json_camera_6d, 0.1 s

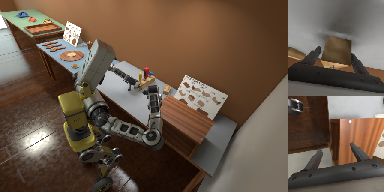R 84 97 1024, 15 61 78, 48 -73 48, 85. L -66 -105 1610, 36 26 89, -74 -50 45, 88. Base. Camera 1780, 9 -74 -66
{"right": {"position": [0.084, 0.097, 1.024], "rotation": [-0.863, -0.305, 0.404, 0.484, -0.730, 0.483], "gripper": 0.085}, "left": {"position": [-0.066, -0.105, 1.610], "rotation": [-0.563, 0.826, -0.011, -0.741, -0.499, 0.449], "gripper": 0.088}, "base": [0.000, 0.000, 0.000]}

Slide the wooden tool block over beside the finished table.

{"right": {"position": [0.084, 0.097, 1.024], "rotation": [-0.863, -0.305, 0.404, 0.484, -0.730, 0.483], "gripper": 0.085}, "left": {"position": [-0.061, -0.102, 1.621], "rotation": [-0.567, 0.824, -0.011, -0.736, -0.500, 0.457], "gripper": 0.088}, "base": [0.000, 0.000, -0.001]}
